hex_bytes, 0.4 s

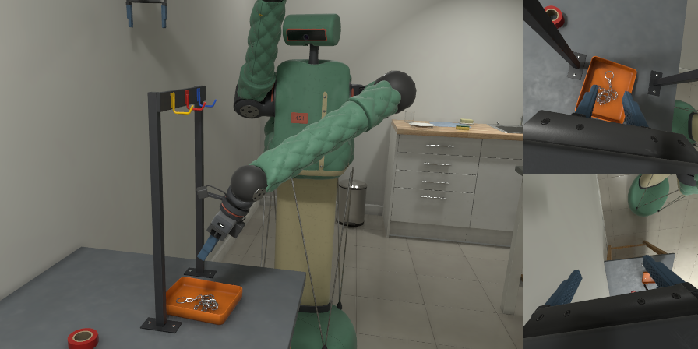R -409 -114 1688, 0 100 0, 100 0 -10, 110. L -125 460 1043, -49 86 11, 20 0 98, 44. Camera 614, 1 24 97, 100 -3 0

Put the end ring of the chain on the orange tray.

done
